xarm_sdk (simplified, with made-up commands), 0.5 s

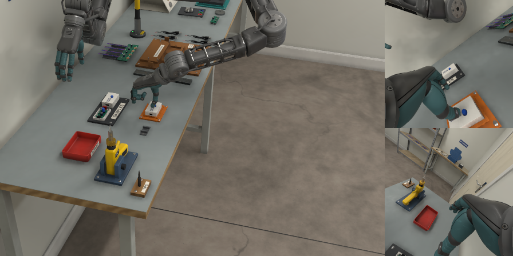R 610 -183 1038, 0 0 -100, 100 0 0, 96, tips 15 -12 123, 21 106 124, 4 106 125, -13 107 122. L 451 -5 846, 0 -10 -99, 1 99 -10, 35, tips 19 -12 124, 15 -81 126, 6 -44 74, -10 -40 66. Base. Camera 1992 474 1869, -80 -15 -57, -22 98 4
right.set_servo_cartesian([610.4, -182.8, 1038.1, 179.9, 0.0, 90.0])
right.set_gripper_position(850)
right.move_thumb(14.9, -12.0, 123.1)
right.move_index(21.1, 105.7, 124.2)
right.move_middle(3.9, 106.3, 125.3)
right.move_ring(-12.6, 106.7, 121.6)
left.set_servo_cartesian([450.9, -4.6, 845.8, -174.1, 0.3, 179.5])
left.set_gripper_position(314)
left.move_thumb(19.0, -12.1, 124.5)
left.move_index(14.9, -81.4, 125.6)
left.move_middle(6.2, -43.7, 74.3)
left.move_ring(-9.8, -40.1, 65.6)
base.move(0.0, 0.0, 0.0)

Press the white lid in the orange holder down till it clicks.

right.set_servo_cartesian([609.1, -183.6, 1038.3, 180.0, 0.0, 90.0])
left.set_servo_cartesian([445.5, -3.6, 855.7, -172.2, 0.3, 179.1])
left.set_gripper_position(305)
left.move_thumb(6.3, -13.6, 124.6)
left.move_index(14.9, -82.3, 125.6)
left.move_middle(6.2, -43.9, 73.7)
left.move_ring(-9.8, -40.4, 65.3)
